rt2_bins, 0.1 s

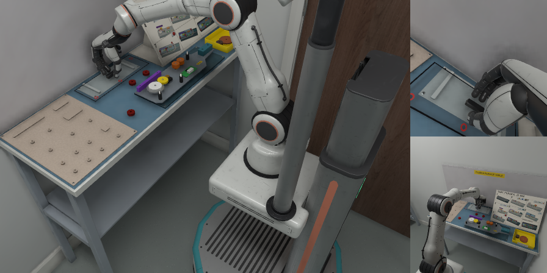R 749 19 32, -1 0 -100, 100 -1 -1, 32, tips 21 40 176, 34 93 178, 9 94 177, -14 57 94, -31 56 85. Base. Camera -232 810 872, 40 -59 -70, -83 -56 0

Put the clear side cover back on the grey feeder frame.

0 128 128 128 128 128 128 204 128 131 128 128 125 128 128 125 128 128 128 128 128 128 128 128 128 128
